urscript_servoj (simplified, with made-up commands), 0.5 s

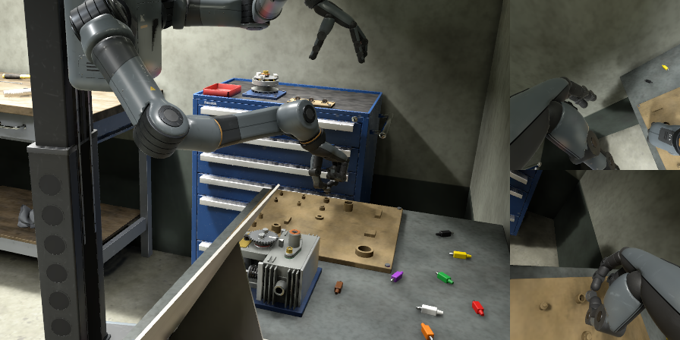R joints 33 37 -51 97 29 -56 21, 610 -86 38, 8 -12 -99, 81 58 -1, 1, tips 17 33 108, 25 57 109, 6 44 66, -13 40 58. L joints 81 39 -57 104 55 -95 74, 606 -12 362, 0 0 -100, -100 0 0, 96, tips 17 13 122, 29 -106 123, 6 -107 125, -18 -107 121. Torso joints 745. Base. Camera 523 -1417 522, -7 95 -32, 99 9 4
right: servoj([0.5791, 0.6493, -0.8917, 1.6957, 0.5044, -0.9860, 0.3670])
right: rq_move(253)
right: set_thumb([0.017, 0.033, 0.108])
right: set_index([0.025, 0.057, 0.109])
right: set_middle([0.006, 0.044, 0.066])
right: set_ring([-0.013, 0.040, 0.058])
left: servoj([1.4051, 0.6822, -0.9918, 1.8085, 0.9559, -1.6586, 1.2849])
left: rq_move(0)
left: set_thumb([0.017, 0.013, 0.122])
left: set_index([0.029, -0.106, 0.123])
left: set_middle([0.006, -0.107, 0.125])
left: set_ring([-0.018, -0.107, 0.121])
set_torso([0.745])
set_base([0.000, 0.000, 0.0000])

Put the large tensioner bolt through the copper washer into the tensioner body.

right: servoj([0.5853, 0.6741, -0.8766, 1.7282, 0.5351, -1.0046, 0.3524])
right: rq_move(255)
right: set_thumb([0.018, 0.040, 0.105])
right: set_index([0.024, 0.052, 0.106])
right: set_middle([0.006, 0.045, 0.063])
right: set_ring([-0.013, 0.043, 0.056])
set_base([0.000, 0.000, 0.0001])
